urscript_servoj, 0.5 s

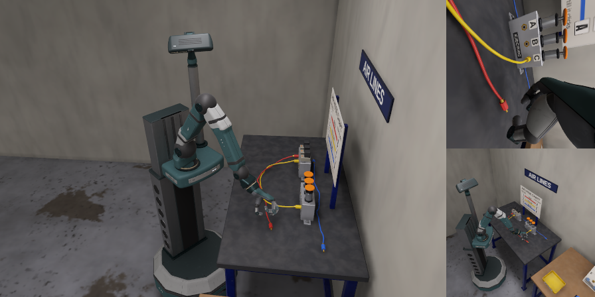R joints -11 24 129 -23 -50, 574 84 60, 44 -38 -81, 66 75 0, 18, tips 17 24 106, 17 70 108, 7 44 74. Torso joints 620. Base. Camera 1401 -788 1190, -67 52 -53, 63 77 -5
servoj([-0.1926, 0.4215, 2.2593, -0.4093, -0.8767])
rq_move(207)
set_thumb([0.017, 0.024, 0.106])
set_index([0.017, 0.070, 0.108])
set_middle([0.007, 0.044, 0.074])
set_torso([0.620])
set_base([0.000, 0.000, 0.0000])

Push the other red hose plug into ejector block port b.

servoj([-0.1961, 0.6030, 2.1624, -0.4815, -0.8542])
rq_move(208)
set_index([0.017, 0.071, 0.108])
